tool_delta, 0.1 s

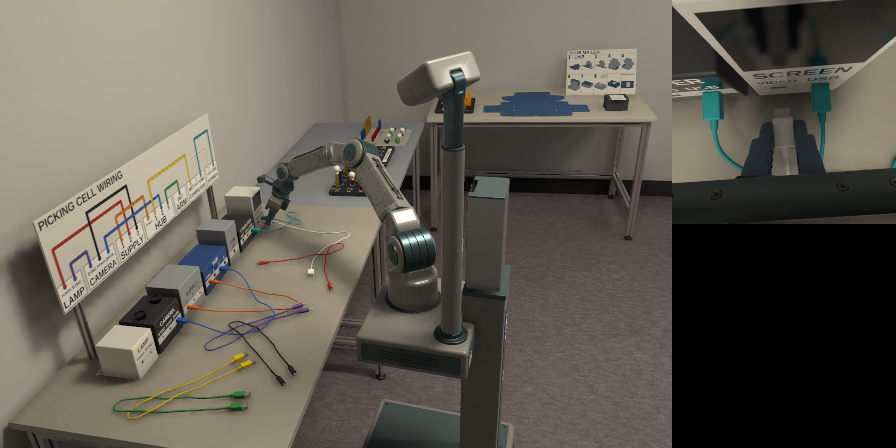R -325 931 1984, -43 89 12, 24 -1 97, 19. Base. Camera 980, -3 44 90, 100 8 0

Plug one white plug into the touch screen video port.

R506499504500500499481 B500500500
